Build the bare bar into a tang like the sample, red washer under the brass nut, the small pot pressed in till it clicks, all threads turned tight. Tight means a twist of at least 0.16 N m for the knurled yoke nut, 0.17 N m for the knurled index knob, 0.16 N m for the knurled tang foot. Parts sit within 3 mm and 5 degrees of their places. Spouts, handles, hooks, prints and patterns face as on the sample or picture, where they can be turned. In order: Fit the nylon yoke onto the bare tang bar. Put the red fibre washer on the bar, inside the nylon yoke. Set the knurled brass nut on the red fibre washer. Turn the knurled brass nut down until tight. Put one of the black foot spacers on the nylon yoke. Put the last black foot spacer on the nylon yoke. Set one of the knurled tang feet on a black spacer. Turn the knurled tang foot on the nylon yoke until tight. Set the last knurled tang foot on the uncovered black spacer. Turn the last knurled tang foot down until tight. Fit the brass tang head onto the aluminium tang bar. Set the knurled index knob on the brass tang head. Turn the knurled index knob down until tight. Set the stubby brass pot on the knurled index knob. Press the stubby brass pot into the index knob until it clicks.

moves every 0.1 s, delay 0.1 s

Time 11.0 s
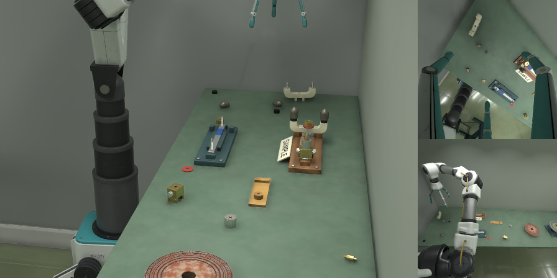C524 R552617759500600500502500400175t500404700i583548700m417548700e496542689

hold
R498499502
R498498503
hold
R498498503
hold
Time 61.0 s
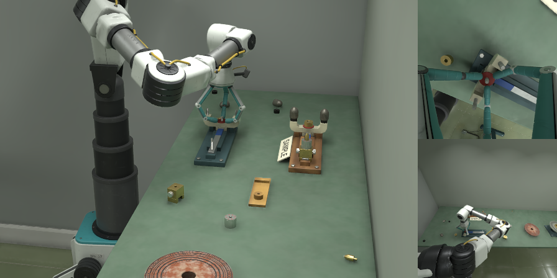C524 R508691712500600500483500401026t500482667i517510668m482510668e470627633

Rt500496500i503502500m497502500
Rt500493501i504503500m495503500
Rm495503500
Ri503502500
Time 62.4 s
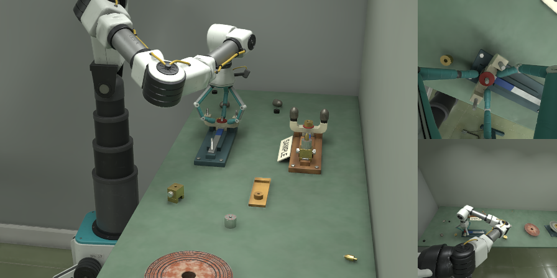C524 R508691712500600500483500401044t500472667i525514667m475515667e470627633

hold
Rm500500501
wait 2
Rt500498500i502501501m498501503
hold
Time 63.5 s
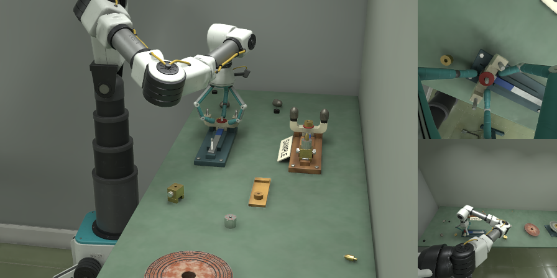C524 R508691712500600500483500401049t500470667i528516668m474515669e470627633

hold
hold
Rt500498505i501501505m496502505
Rm500500502
hold
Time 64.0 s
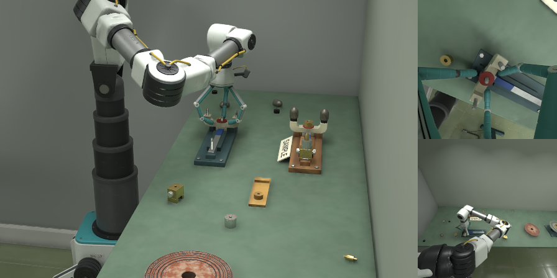C524 R508691712500600500483500401053t500468671i528516671m470517674e470627633

Rm502499499
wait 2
R499493501
R499485502
R499472502
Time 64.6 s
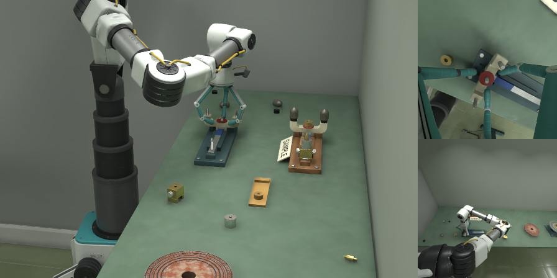C524 R507689712500600500483500401052t500468672i528516672m471516673e470626633

R500461502
R499453501e509479498
R499451501e510471497
R499458501e508472496
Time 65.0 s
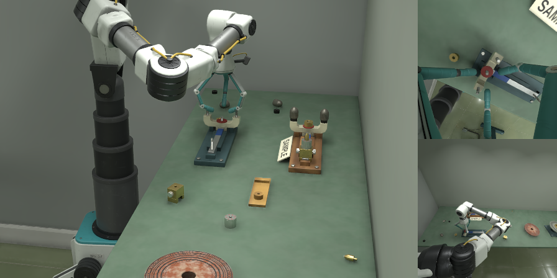C524 R508678712500600500483500401052t500468672i528516672m471516673e472623633

R499467501
R499480501
hold
hold
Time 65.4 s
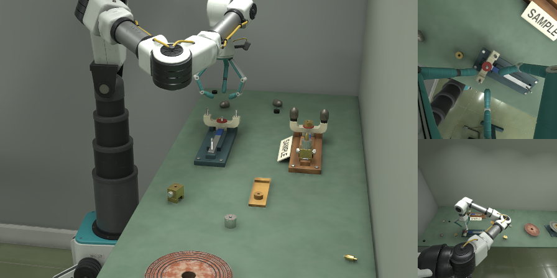C524 R508669712500600500483500401052t500468672i528516672m471516673e475615632

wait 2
Rt500499501i500500501
Rt500491509i507504509m494504508
Rt500471521i523513521m477513521
Rt500452524i535520524m465520524
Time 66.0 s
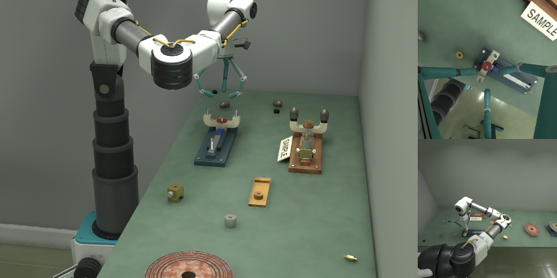C524 R508668712500600500483500401057t500465676i530518676m470517675e475615633

Rt500452515i539522516m461522516
Rt500472506m476514507
Rt500487500i517510500m483510500
hold
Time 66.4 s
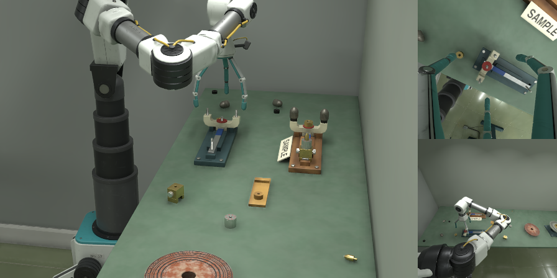C524 R508668712500600500483500401164t500408700i575543700m425543700e475615633

Rm495503499
Rt500503500i496498500m503498500
R499499503500496500500t500509500i491495500m509495500
R499500505500490500500t500512500i489494500m511494500
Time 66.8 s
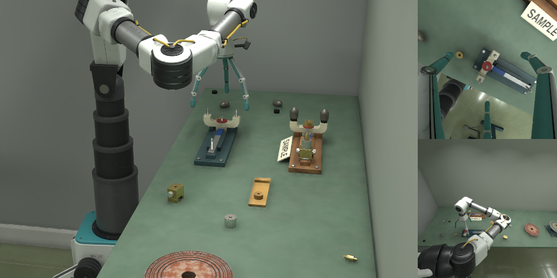C524 R508668712500600500483500401173t500406700i580546699m420546699e475615633

R499502509500479500500t500512500i490494500m510494500
R499503512500470500500t500512500i489494500m511494500
R498504515500463500500t500512500i489494500m511494500
R498504516500459500500t500512500i489494500m511494500
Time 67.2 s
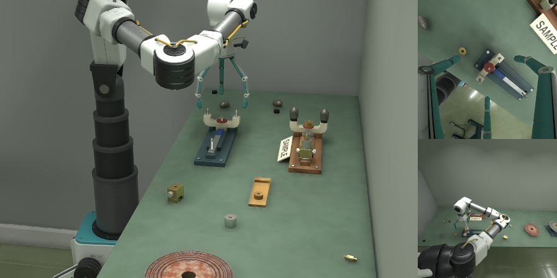C524 R508669715500600500506500400139t500423700i566538699m435538699e477615634

R498505517500457500500t500512500i489493500m511494500
R498505518500456499500t500512500i489493500m511494500
R498505518500455499500t500512500i489493500m511494500
R498505518500455499500t500512500i489494500m511494500
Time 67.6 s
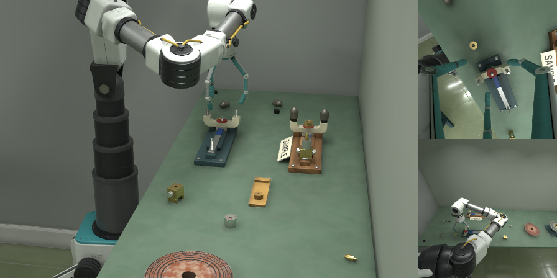C524 R507671720500600500551500414106t500440700i551530699m449530699e480616637

R498504517500455500500t500512500i489494500m510494500
R498505517500456500500t500512500i489494500m510494500
R498505517500456500500t500512500i490494500m510494500
R498506517500456500500t500512500i490494500m510494500
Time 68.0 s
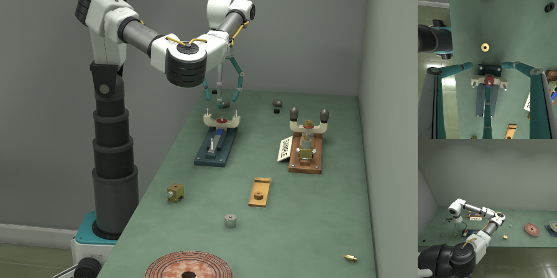C524 R507673726500600500589500454071t500458700i536521699m463522699e485617642

R498508517500455500500t500512500i490494500m510494500
R498510517500455500500t500512500i490494500m510494500
R499512517500455500500t500502500i498499500m502498500
R498514517500456500500t500506498i492496498m508495498
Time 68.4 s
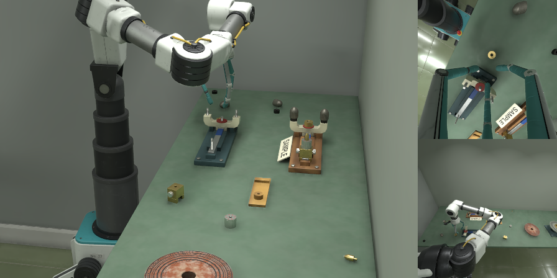C524 R506676730500600500600500496045t500471700i525514699m474515699e487617644

R499515517500456500500t500504500i497498500m503498500
R498516518500456500500t500503500i497498500m503499500
R498516517500456499500t500506499i494496499m506496499
R498516517500458499500t500501500i499500500m501500500
